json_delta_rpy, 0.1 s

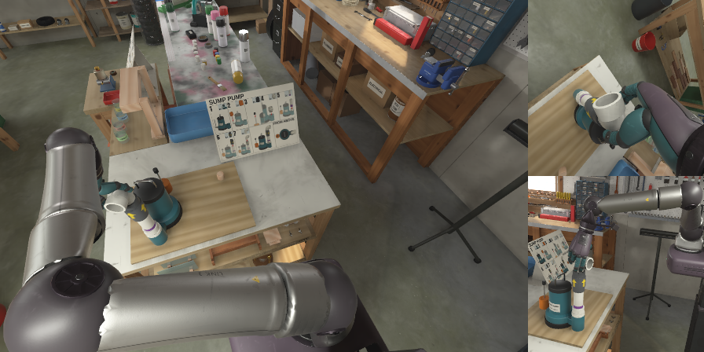R 504 374 1184, 30 -42 -86, -6 89 -45, 49, tips 15 15 125, 24 79 125, 7 79 126, -10 40 66, -22 40 59. Base. Camera 11 130 1764, 57 -22 -79, -36 -93 0

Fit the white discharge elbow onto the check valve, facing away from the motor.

{"arm": {"position": {"x": -1.5, "y": 2.3, "z": 5.9}, "grip": 0.60, "thumb": {"thumb_x": 0.0, "thumb_y": -6.6, "thumb_z": 0.0}, "index": {"index_x": 0.0, "index_y": 6.3, "index_z": 0.0}, "middle": {"middle_x": 0.0, "middle_y": 6.0, "middle_z": 0.0}, "little": {"little_x": -0.8, "little_y": -1.1, "little_z": 0.4}}}
